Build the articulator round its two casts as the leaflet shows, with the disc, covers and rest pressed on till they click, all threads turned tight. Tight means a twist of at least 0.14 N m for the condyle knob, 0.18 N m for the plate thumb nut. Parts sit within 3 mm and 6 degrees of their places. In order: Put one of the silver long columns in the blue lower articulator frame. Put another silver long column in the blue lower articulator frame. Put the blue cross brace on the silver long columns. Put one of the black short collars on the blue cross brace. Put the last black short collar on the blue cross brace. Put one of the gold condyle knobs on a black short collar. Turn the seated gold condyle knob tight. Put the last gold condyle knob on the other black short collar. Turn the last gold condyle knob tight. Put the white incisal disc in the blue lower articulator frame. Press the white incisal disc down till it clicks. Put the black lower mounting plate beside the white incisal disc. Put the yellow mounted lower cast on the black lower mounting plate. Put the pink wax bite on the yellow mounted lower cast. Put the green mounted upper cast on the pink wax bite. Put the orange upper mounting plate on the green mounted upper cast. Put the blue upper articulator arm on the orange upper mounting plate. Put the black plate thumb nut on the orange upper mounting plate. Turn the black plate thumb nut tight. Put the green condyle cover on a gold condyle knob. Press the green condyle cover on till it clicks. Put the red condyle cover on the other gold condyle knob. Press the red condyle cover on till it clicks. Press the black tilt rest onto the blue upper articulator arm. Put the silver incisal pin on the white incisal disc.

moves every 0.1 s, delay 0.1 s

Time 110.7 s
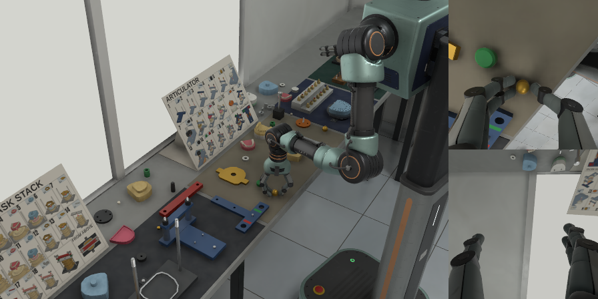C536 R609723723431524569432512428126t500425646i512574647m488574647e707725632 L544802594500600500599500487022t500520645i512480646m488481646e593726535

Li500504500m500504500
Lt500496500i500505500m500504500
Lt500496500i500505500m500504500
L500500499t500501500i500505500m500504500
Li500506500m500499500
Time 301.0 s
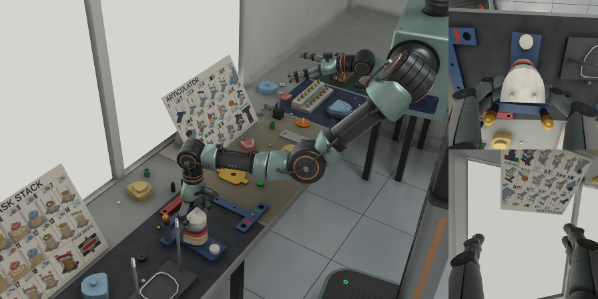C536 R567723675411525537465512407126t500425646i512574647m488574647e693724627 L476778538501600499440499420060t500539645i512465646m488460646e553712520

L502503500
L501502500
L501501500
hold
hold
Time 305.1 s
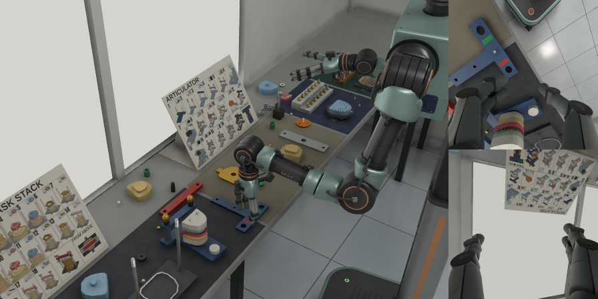C536 R573722681412525542460512409126t500425646i512574647m488574647e699725629 L517780549501600499530499405050t500534646i512467647m488467647e587729515

B498465443
B497461435
B497458430
B496454424
B495453421
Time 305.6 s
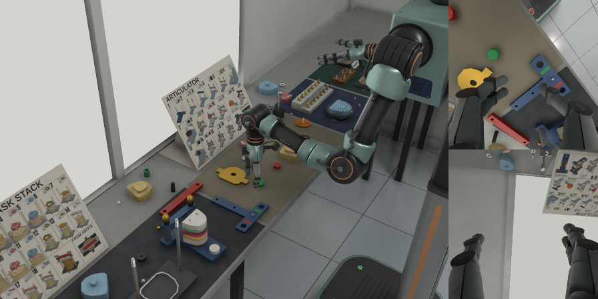C536 R611723713424525560441512420126t500425646i512574647m488574647e723724633 L527780598500600499508499400050t500534646i512467647m488467647e587729550

B495453420
B496454423
B496457429
B497461435
B497465442
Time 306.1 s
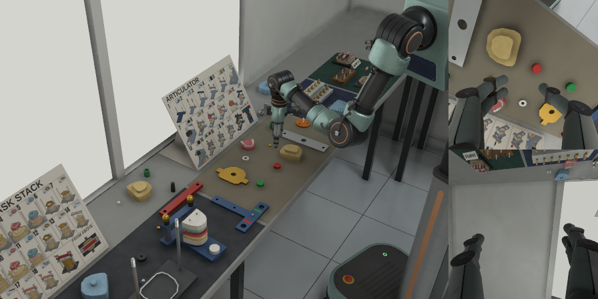C536 R668723738444525579421512440126t500425646i512574647m488574647e752724630 L554779651500600499480498402050t500534646i512467647m488467647e597729587

B498471451
B498477460
B499485473
B500492486
hold
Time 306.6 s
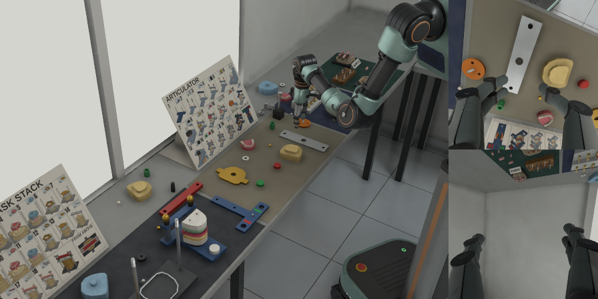C536 R700723744456525587413512453126t500425646i512574647m488574647e764724626 L574779675499600499465498406050t500534646i512467647m488467647e605729603

hold
hold
hold
hold
hold
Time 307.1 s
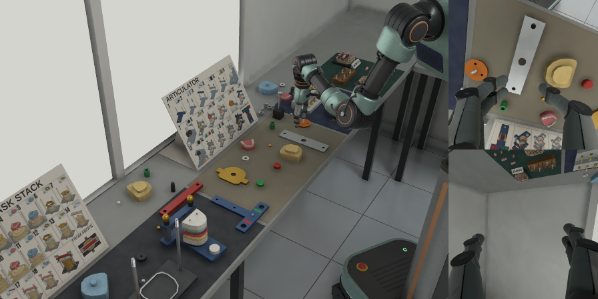C536 R698723744457525587413512453126t500425646i512574647m488574647e763725626 L573780675500600499465499406050t500534646i512467647m488467647e605729603

hold
hold
hold
L504503511500492500500
L509507525500484500500
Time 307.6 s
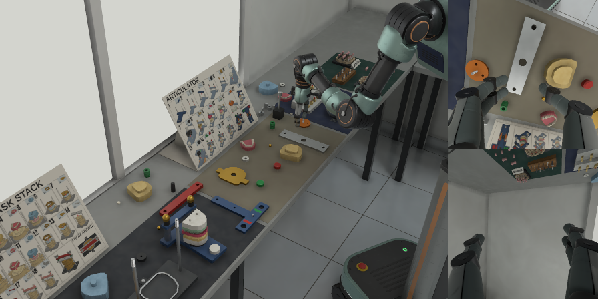C536 R699723744457525587413512453126t500425646i512574647m488574647e763725626 L573780675500600499466499406050t500534646i512467647m488467647e606729605

L513511538500477501500
L515514544501472501500
L515515546501470501500
L514514543501472500500
L511510534501478500500
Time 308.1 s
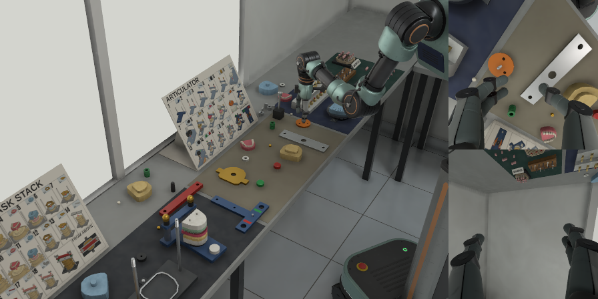C536 R699723744457525587413512453126t500425646i512574647m488574647e763725626 L580787697500600499512499401050t500534646i512467647m488467647e615727627

L508506522501485500500
L504503511500492500500
L502501504
hold
L500499499501500501500
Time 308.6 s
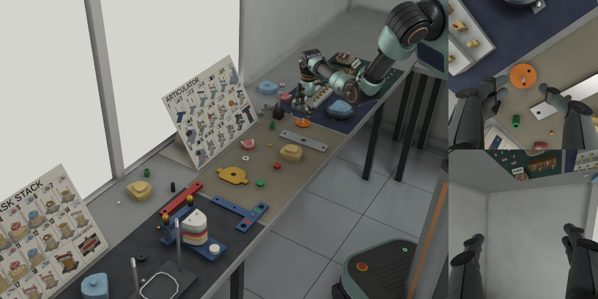C536 R699723744457525587413512453126t500425646i512574647m488574647e764724626 L583790706500600499531499405050t500534646i512467647m488467647e616725634

hold
L501499499500500500500
hold
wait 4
L499500499
hold
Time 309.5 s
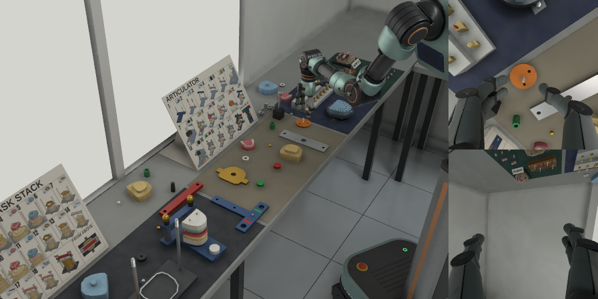C536 R699723744457525587413512453126t500425646i512574647m488574647e764724626 L583790706500600499531499405050t500534646i512467647m488467647e616725634

hold
hold
L500511499501500500500
L499522499
L499525498
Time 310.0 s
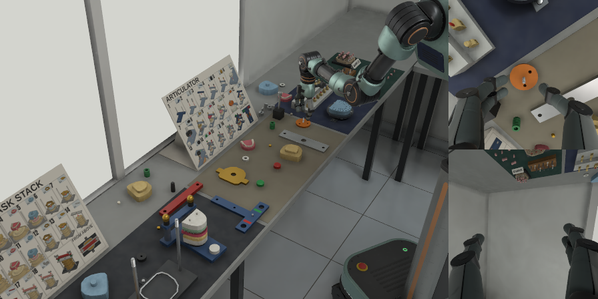C536 R699723744457525587413512453126t500425646i512574647m488574647e764724626 L583795706500600500531500405050t500534646i512467647m488467647e616725634

L500520499
L500511499
L501503500
L501500499
Lt500496500i500501500m500505500
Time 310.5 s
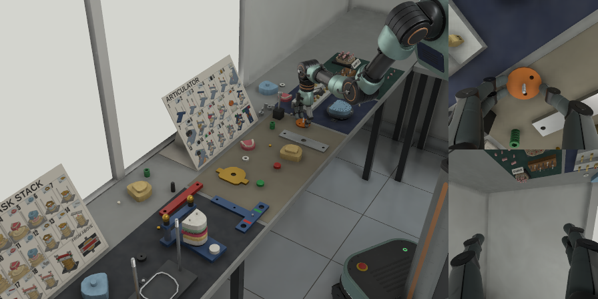C536 R699723744457525587413512453126t500425646i512574647m488574647e764724626 L583801706500600500531500405049t500534646i512467647m488468647e615724635

Lt500495500m500506500
Lt500495500
Lt500495500m500500499
Lt500494499
hold
Lt500494500
L500501500
Lt500496500
Lt500495500
Lt500494499
Lt500498500
Lt500492498i500507499m500505500
Lt500485495i500512497m500511498
R500499499 Lt500479493i500516496m500515497
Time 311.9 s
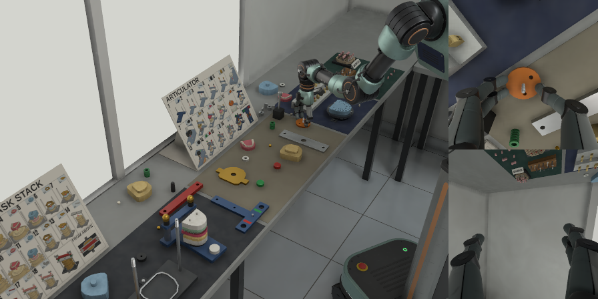C536 R699723744457524587413512453126t500425646i512574647m488574647e763725626 L583800706500600500531500405041t500528646i512470647m488470646e615724636

hold
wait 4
L500489499
L500476498500502499500
L498468495501506500500
L497469490500511500500
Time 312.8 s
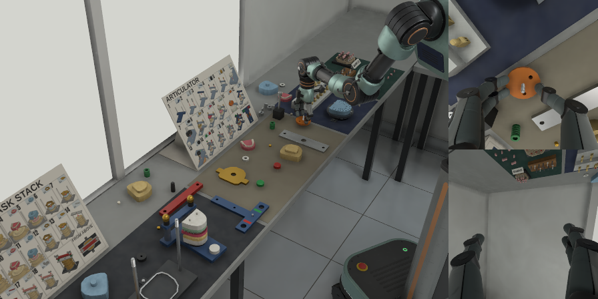C536 R699723744457525587413512453126t500425646i512574647m488574647e764725626 L583794706500600500529500404041t500527645i512469647m488470647e616725633

L496474486500516500500
L494479485500520500500
L492483482500525500500
L491484480500529500500
L491487478499531500500
